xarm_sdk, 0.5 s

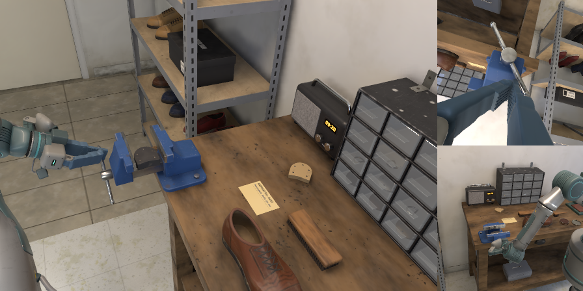R 539 293 103, 62 -62 -48, 71 70 0, 0. Camera -23 -228 731, 73 26 -63, 36 -93 4
arm.set_servo_cartesian([539.0, 293.1, 102.6, 179.5, 61.6, 134.4])
arm.set_gripper_position(0)

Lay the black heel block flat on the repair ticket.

arm.set_servo_cartesian([532.5, 298.0, 107.3, 179.5, 61.6, 134.3])
